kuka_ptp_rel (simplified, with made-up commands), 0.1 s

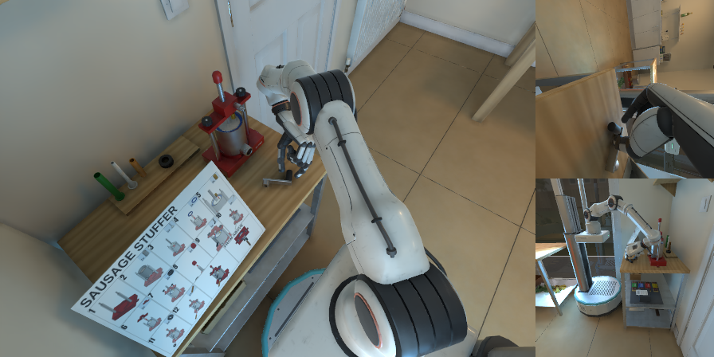R joints 35 71 57 -53 131 70, 467 -274 798, -15 65 -74, -97 -24 -2, 19, tips 21 38 177, 21 94 178, 9 62 105, -14 57 94, -30 55 85. Torso joints 571. Base. Camera 162 152 1614, 36 -37 -86, -77 -63 -5

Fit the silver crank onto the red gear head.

PTP_REL {A1 -0.05, A2 0.47, A3 -0.10, A4 0.25, A5 -0.63, A6 0.28}
GRIP(18.9)
